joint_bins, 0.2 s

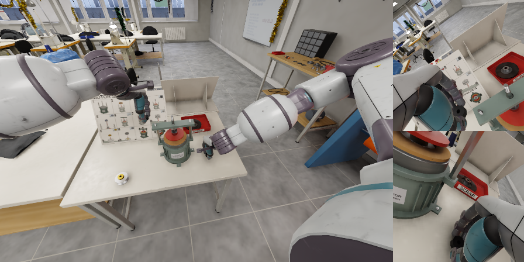R joints -48 119 37 128 26 -61 111, 592 -318 22, 0 0 -100, 95 -31 0, 19, tips 21 37 153, 34 76 154, 9 77 154. L joints 119 30 -87 108 59 -75 64, 733 -61 285, 0 -1 -100, -95 31 -1, 19, tips 21 -37 153, 33 -77 155, 8 -77 155. Torso joints 433. Camera 211 -40 632, 65 -34 -68, -47 -88 0

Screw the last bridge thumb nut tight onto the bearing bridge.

128 128 128 128 128 128 128 9 128 128 128 128 128 128 128 128 128 125 123 127 127 123 127 132 9 128 128 128 128 128 128 128 128 128 128
